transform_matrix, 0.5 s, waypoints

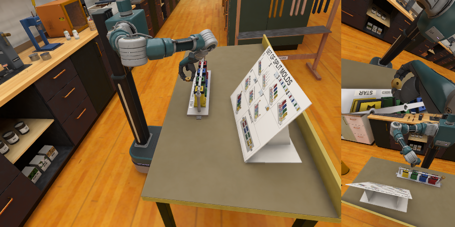R 402 -208 983, 0 2 -100, -92 38 1, 24, tips 15 27 124, 23 66 124, 6 67 125, -10 42 56, -22 41 51. Base. Camera 592 -1074 1481, -27 73 -62, 96 23 -14
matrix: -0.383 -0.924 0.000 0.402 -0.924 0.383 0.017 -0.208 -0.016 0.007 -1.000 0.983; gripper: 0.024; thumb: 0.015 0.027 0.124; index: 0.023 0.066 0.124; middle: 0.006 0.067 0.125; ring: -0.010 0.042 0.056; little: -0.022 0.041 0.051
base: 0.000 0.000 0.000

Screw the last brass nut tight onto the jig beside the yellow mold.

matrix: 0.121 -0.993 -0.004 0.455 -0.993 -0.121 0.003 -0.303 -0.003 0.003 -1.000 1.025; gripper: 0.009; thumb: 0.015 0.039 0.121; index: 0.023 0.061 0.123; middle: 0.006 0.060 0.122; ring: -0.010 0.042 0.057; little: -0.021 0.041 0.051
